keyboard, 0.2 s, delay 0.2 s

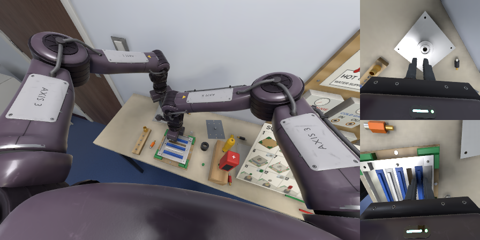R -23 600 307, 0 100 0, 32 0 95, 14. L -99 535 486, 0 100 0, 90 0 44, 14. Base. Camera 635, 0 81 58, 100 0 0

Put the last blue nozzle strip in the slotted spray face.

R> d3 r17 s2 z5 L> a1 q5
